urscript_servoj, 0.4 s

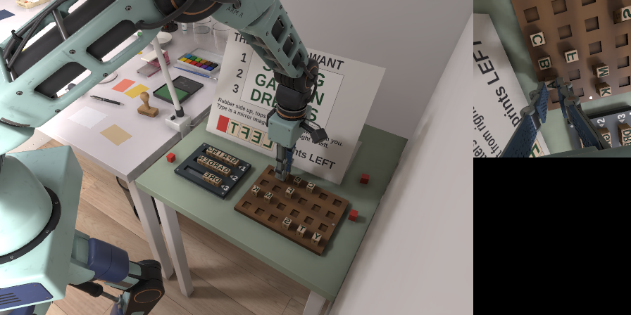R joints -5 54 22 89 -28 42 -95, 548 181 41, 0 -1 -100, -71 -70 1, 17. Torso joints 355. Base. Camera 316 -364 673, 14 69 -71, 98 -21 -1
servoj([-0.0823, 0.9482, 0.3757, 1.5619, -0.4804, 0.7272, -1.6658])
rq_move(224)
set_torso([0.355])
set_base([0.000, 0.000, 0.0000])

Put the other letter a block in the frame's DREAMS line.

servoj([-0.0718, 0.8586, 0.4006, 1.6253, -0.4601, 0.7545, -1.6573])
rq_move(255)
set_base([0.000, 0.000, -0.0001])
